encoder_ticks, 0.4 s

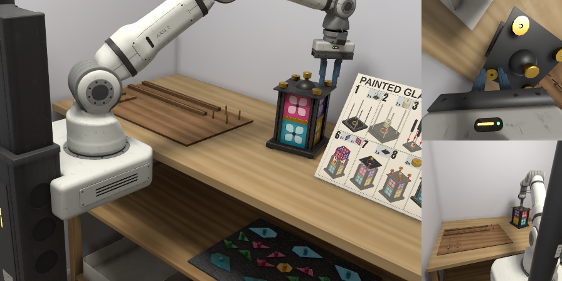R joints 25 47 58 0 75 110, 681 -288 202, 0 0 -100, -71 70 0, 26. Torso joints 508. Base. Camera -669 -1005 626, 70 60 -39, 67 -74 6
2331,2580,2710,2047,2903,3297,26,508,0,0,2048

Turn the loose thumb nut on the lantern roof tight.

2331,2578,2715,2049,2899,3895,36,508,0,0,2048
